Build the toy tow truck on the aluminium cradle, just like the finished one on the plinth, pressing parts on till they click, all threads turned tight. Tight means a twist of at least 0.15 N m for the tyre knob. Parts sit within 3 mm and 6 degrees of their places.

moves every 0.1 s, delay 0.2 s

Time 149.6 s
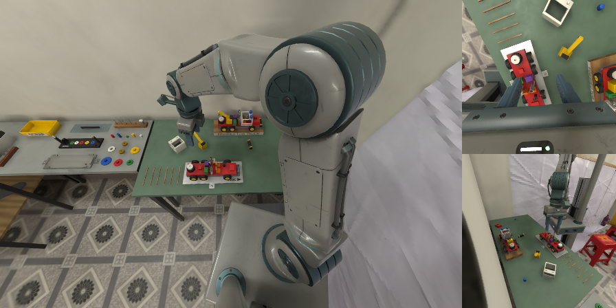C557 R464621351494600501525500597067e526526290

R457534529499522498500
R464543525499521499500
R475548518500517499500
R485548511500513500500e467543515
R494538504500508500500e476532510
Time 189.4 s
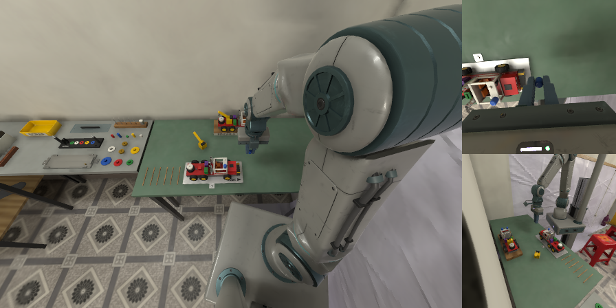C557 R520638343500600500600500501014e535519278

R466508492
R483512496
R494513499
R499509499
hold
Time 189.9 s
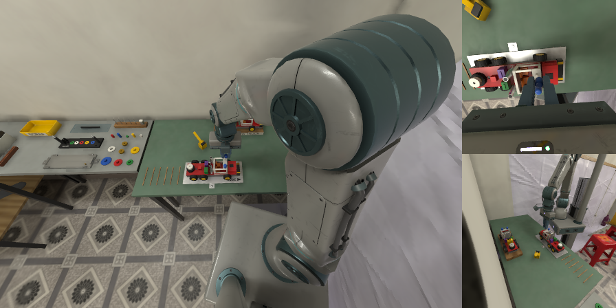C557 R497639338500600500600500501014e527521277

R502501500
hold
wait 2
R501502501
R501504501
R501507501
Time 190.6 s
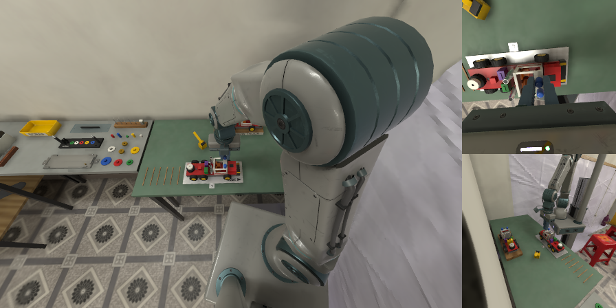C557 R497641338500600500600500501014e526521278

R501508500
R501508499
R501507499
R501507500
R501507500
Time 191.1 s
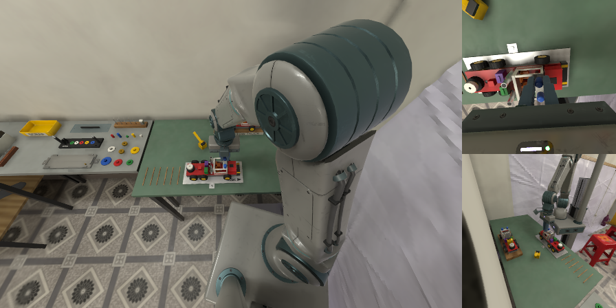C557 R497644338500600500600500501014e525522280

R501507500
hold
hold
R501504500
R501502500
hold
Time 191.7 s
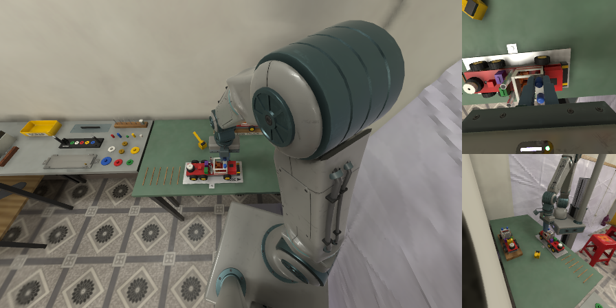C557 R496645339500600500600500501014e524523281

R501501500500500500515
hold
hold
hold
R501499499
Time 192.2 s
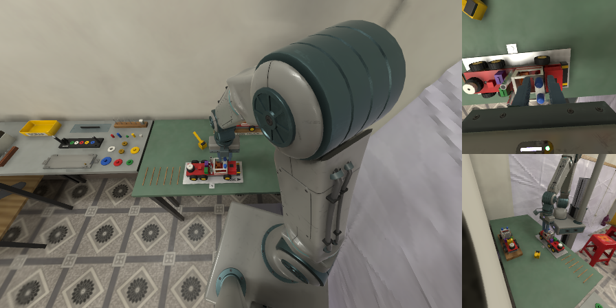C557 R497645338500600500600500501029e524523280

R501489499
R501478500500499500500
R498472504501496500500
R493472510500492500500
R483478520500486500500
R475486529500481500519
